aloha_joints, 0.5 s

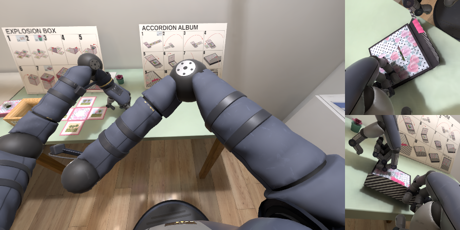R joints 96 -20 -110 101 -124 115 -27, 411 117 26, 40 -3 -92, 79 -50 36, 10, tips 17 29 106, 18 65 107, 6 43 74, -10 40 66, -22 39 59. L joints 64 27 -51 78 80 -101 -67, 561 154 16, 11 27 -96, 33 90 29, 27, tips 17 -18 106, 16 -76 108, 6 -44 74, -10 -40 66, -21 -39 60. Torso joints 561. Head -10 50. Camera 124 -13 469, 64 -11 -76, -17 -99 0
[1.121, 0.469, -0.893, 1.363, 1.398, -1.769, -1.173, 0.28, 0.017, -0.018, 0.106, 0.016, -0.076, 0.108, 0.006, -0.044, 0.074, -0.010, -0.040, 0.066, -0.021, -0.039, 0.060, 1.668, -0.351, -1.924, 1.767, -2.163, 2.013, -0.464, 0.11, 0.017, 0.029, 0.106, 0.018, 0.065, 0.107, 0.006, 0.043, 0.074, -0.010, 0.040, 0.066, -0.022, 0.039, 0.059, 0.561, -0.169, 0.870]

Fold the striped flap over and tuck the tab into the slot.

[1.114, 0.468, -0.908, 1.358, 1.379, -1.762, -1.178, 0.32, 0.017, -0.017, 0.106, 0.015, -0.082, 0.111, 0.006, -0.044, 0.074, -0.010, -0.040, 0.066, -0.021, -0.039, 0.060, 1.604, -0.250, -1.945, 1.779, -2.324, 1.993, -0.564, 0.11, 0.017, 0.029, 0.106, 0.017, 0.065, 0.107, 0.006, 0.043, 0.074, -0.010, 0.040, 0.066, -0.021, 0.040, 0.059, 0.562, -0.168, 0.870]
